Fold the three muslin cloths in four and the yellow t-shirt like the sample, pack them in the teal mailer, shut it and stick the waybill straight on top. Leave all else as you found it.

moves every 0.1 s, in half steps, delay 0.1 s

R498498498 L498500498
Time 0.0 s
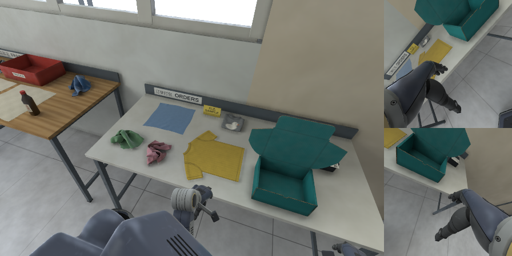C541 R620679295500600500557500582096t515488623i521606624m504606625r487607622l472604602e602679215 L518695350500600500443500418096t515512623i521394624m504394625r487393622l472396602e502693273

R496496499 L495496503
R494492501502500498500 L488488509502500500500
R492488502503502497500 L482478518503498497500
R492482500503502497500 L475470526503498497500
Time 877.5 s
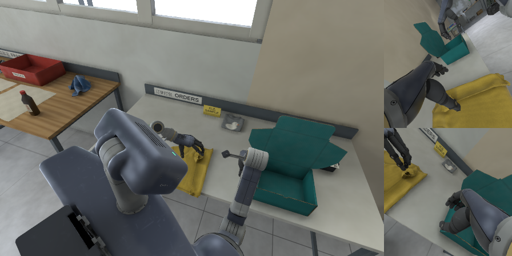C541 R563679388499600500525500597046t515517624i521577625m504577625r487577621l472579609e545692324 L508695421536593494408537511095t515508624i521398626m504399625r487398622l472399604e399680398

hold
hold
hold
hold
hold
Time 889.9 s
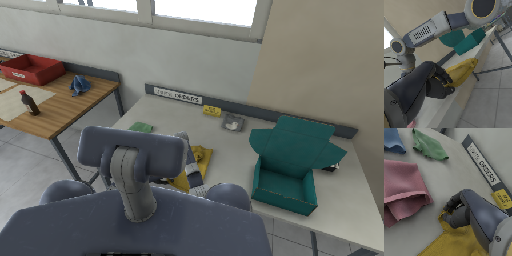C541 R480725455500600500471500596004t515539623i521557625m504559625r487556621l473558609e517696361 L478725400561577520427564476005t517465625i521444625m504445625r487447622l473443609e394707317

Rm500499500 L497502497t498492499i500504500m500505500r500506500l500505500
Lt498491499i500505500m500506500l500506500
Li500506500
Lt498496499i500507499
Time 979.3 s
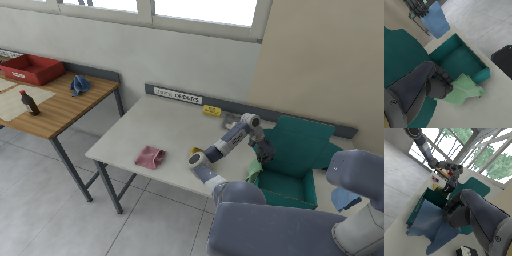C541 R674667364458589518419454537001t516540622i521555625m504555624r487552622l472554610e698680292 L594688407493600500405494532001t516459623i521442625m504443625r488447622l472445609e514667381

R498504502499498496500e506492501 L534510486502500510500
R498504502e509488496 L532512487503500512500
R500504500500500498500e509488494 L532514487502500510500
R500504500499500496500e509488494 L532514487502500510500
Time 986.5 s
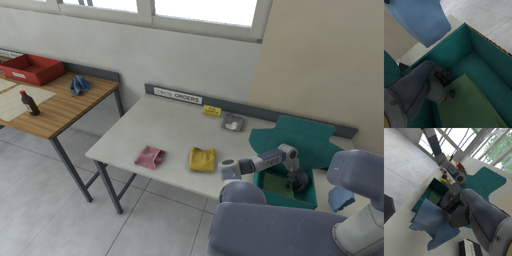C541 R676676369471595511412469535001t516540622i521555625m504555624r487552622l472554610e701675294 L640721391492600497406494533028t515474624i521432626m504431625r488431621l473429609e547675380

L500464498497500486500
L494456499498500492500
L489450498497500497500
L485448499497500497500e486482511
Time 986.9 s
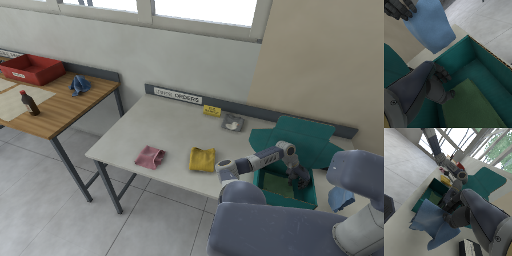C541 R675676369471595511412469535001t516540622i521555625m504555624r487552622l472554610e701675294 L640714391500600495405502533028t515474624i521432626m504431625r488431621l473429609e545676380

L480450502499498496500
L476452503499498496500
L470452504499500496500
L466454505499500496500
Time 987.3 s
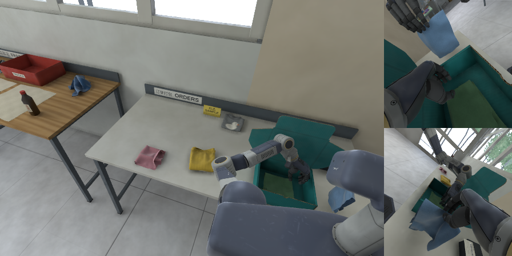C541 R675676369471595511412469535001t516540622i521555625m504555624r487552622l472554610e701675294 L636701392504600494405506532028t515474624i521432626m504431625r488431621l473429609e540673382

L462456506497498497500
L460462507497498497500
L459470507
L458478505500500498500e469496499
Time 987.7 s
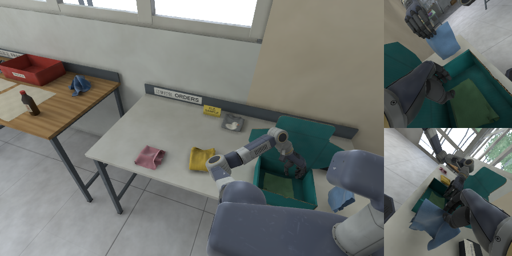C541 R675676369471595511412469535001t516540622i521555625m504555624r487552622l472554610e701675294 L629694393506600493405508531028t515474624i521432626m504431625r488431621l473429609e535672383

L459482507499500496500e467498497
L457486507499498496500
L452488506
L450488507498500498500
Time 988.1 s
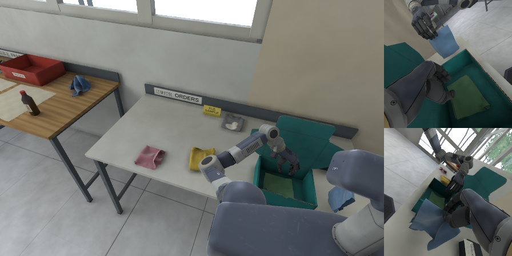C541 R675676369471595511412469535001t516540622i521555625m504555624r487552622l472554610e701675294 L620691395509599492405511530028t515474624i521432626m504431625r488431621l473429609e527673382

L451488509497500497500
L451490509
L448490507500498498500
L446490508500498498500e464502487
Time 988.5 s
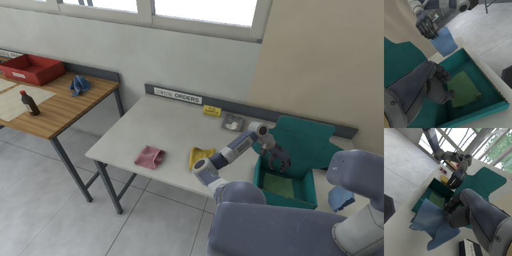C541 R675676369471595511412469535001t516540622i521555625m504555624r487552622l472554610e701675294 L609688397511599491405513529028t515474624i521432626m504431625r488431621l473429609e520675379

L445492510500500498500e464502487
L445494510500500498500e468502486
L447494510499498496500
L446494508
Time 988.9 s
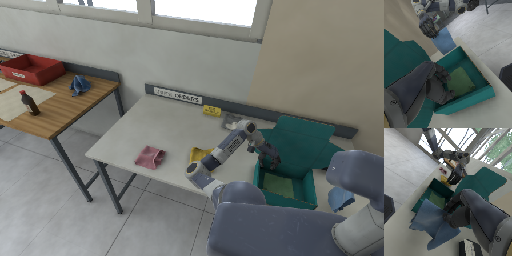C541 R675676369471595511412469535001t516540622i521555625m504555624r487552622l472554610e701675294 L596687400513599491405515528028t515474624i521432626m504431625r488431621l473429609e511676374

L446496508498500498500
L447498510498500498500
L447498510500498498500
L449498509500498498500
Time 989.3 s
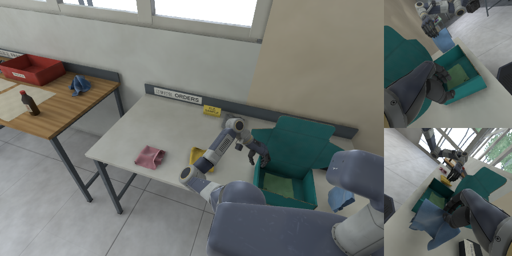C541 R675676369471595511412469535001t516540622i521555625m504555624r487552622l472554610e701675294 L586686402515598490405517527028t515474624i521432626m504431625r488431621l473429609e507677372

L449498509e477496487
L449500509e477494489
L451500509e479496488
L453500510500498500500
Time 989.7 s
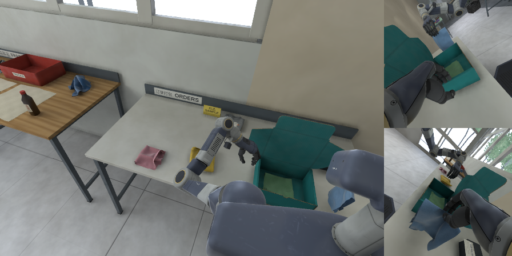C541 R675676369471595511412469535001t516540622i521555625m504555624r487552622l472554610e701675294 L573686405516598490405518527028t515474624i521432626m504431625r488431621l473429609e500678367

L455498510
L460498507
L470498504
L480500502
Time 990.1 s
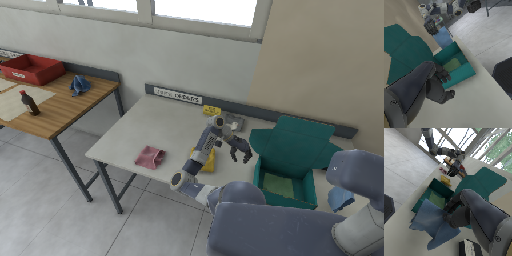C541 R675676369471595511412469535001t516540622i521555625m504555624r487552622l472554610e701675294 L565686407516598490405518526028t515474624i521432626m504431625r488431621l473429609e497677365

L490500500
hold
L500498498
hold
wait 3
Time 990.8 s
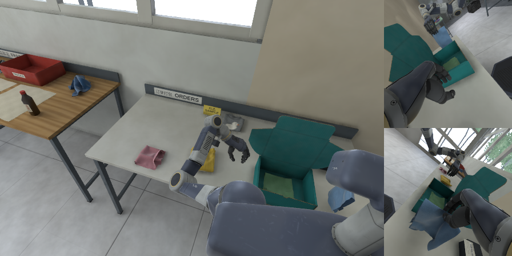C541 R675676369471595511412469535001t516540622i521555625m504555624r487552622l472554610e701675294 L564686407516598490405518526028t515474624i521432626m504431625r488431621l473429609e497677365

L502500498
hold
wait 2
R496502501500500498500
R492506508499500496500
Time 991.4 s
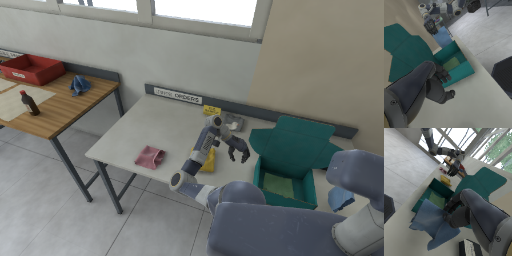C541 R675676369472595511412469535001t516540622i521555625m504555624r487552622l472554610e701675294 L564686407516598490405518526028t515474624i521432626m504431625r488431621l473429609e497677365

R489510515498500492500
R485514518496498491500
R480518521495498489500
R476518524495498489500
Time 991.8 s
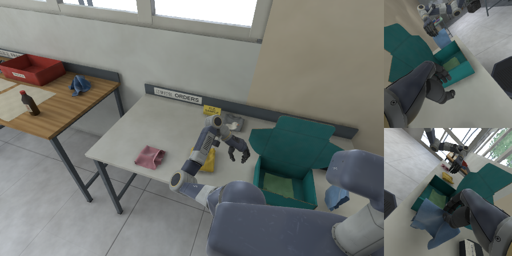C541 R673679373477597509410475535001t516540622i521555625m504555624r487552622l472554610e701674296 L564686407516598490405518526028t515474624i521432626m504431625r488431621l473429609e497677365

R476516524497498488500
R475516524497498486500e501484524
R472514522495498487500
R472514521495498489500
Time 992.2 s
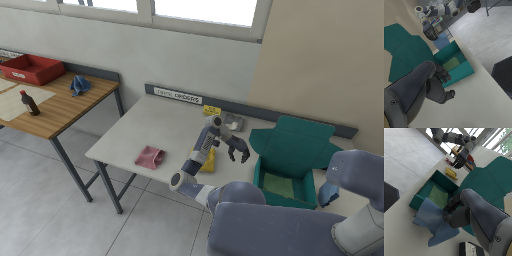C541 R667683379487599504407487534001t516540622i521555625m504555624r487552622l472554610e700671303 L564686407516598490405518526028t515474624i521432626m504431625r488431621l473429609e497677365

R469514519495498489500
R469512519493498487500
R467510517493500487500
R465508518493500487500
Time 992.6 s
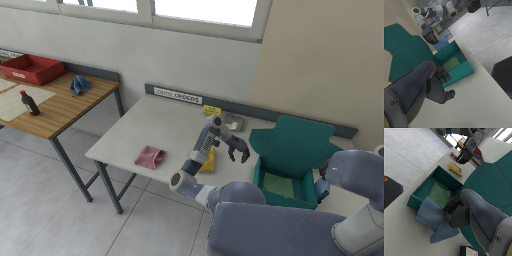C541 R662686383495600500406496533001t516540622i521555625m504555624r487552622l472554610e699669308 L564686407516598490405518526028t515474624i521432626m504431625r488431621l473429609e497677365

R465508518493498487500
R465510516493498487500
R464510514493500487500e487480536
R464512512494500489500e487480534
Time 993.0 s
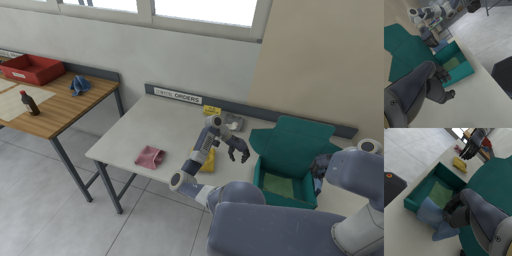C541 R654689387505600494406507533001t516540622i521555625m504555624r487552622l472554610e697666316 L564686407516598490405518526028t515474624i521432626m504431625r488431621l473429609e497677365

R464512512494500489500
R466514512495500489500
R465514510496500491500
R465516510496500491500
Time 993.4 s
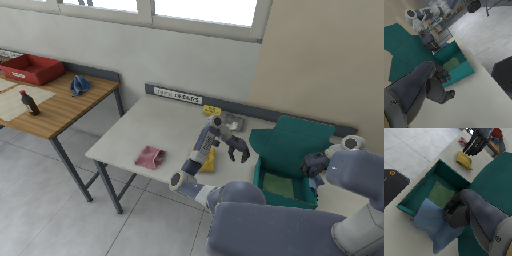C541 R647692390514598489407516532001t516540622i521555625m504555624r487552622l472554610e693662323 L564686407516598490405518526028t515474624i521432626m504431625r488431621l473429609e497677365

R465516510495500489500
R467518509497500488500
R467518509498500490500
R467518509496500493500
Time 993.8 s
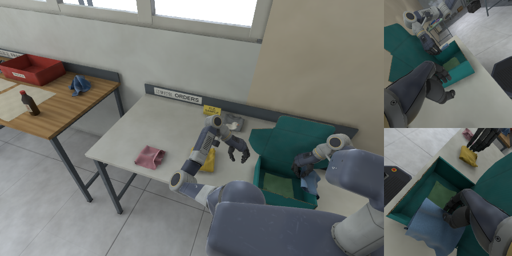C541 R639696393522596485409526531001t516540622i521555625m504555624r487552622l472554610e687661330 L564686407516598490405518526028t515474624i521432626m504431625r488431621l473429609e497677365

R467518509
R471520508500500498500
R471522506500500498500e483498516
R471522508500500498500
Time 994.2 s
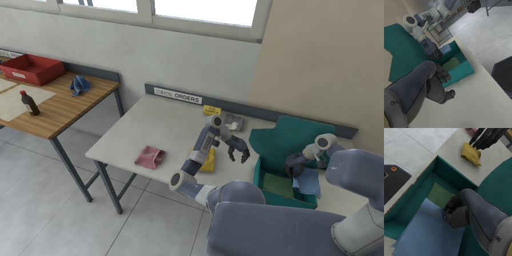C541 R632701395525595484409529531001t516540622i521555625m504555624r487552622l472554610e683661334 L564686407516598490405518526028t515474624i521432626m504431625r488431621l473429609e497677365

R471522508502500498500
R473524506502500498500
R473524508500500500500
R475524508501500504500
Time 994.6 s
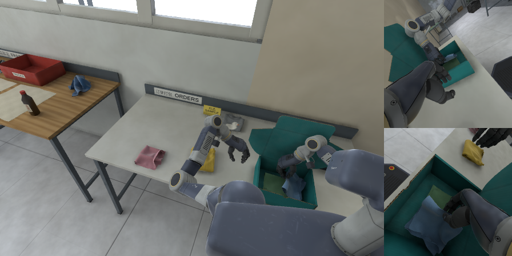C541 R626706398526595483410530531001t516540622i521555625m504555624r487552622l472554610e678662337 L564686407516598490405518526028t515474624i521432626m504431625r488431621l473429609e497677365

R475524506504500507500
R477524505504500509500
R477526507504500509500
R477526505504500509500
